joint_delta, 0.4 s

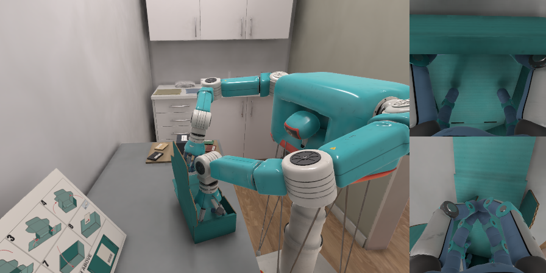R joints 78 44 -81 98 72 -73 -67, 504 -143 896, 23 2 -97, -74 65 -16, 0, tips 0 -7 123, 8 0 123, 0 7 123, -8 0 123. L joints 76 25 -83 75 -101 74 116, 496 73 824, 3 0 -100, 64 77 2, 85, tips 0 49 123, 49 0 123, 0 -49 123, -49 0 123. Torso joints 457. Base. Camera 651 618 1374, -24 -89 -40, -96 27 -1

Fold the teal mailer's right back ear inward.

R482448491404489526466500t500503498i494500497m500495497r505500497 L484481496470509497476501t500500500i500500500m500500500r500500500 B501500500
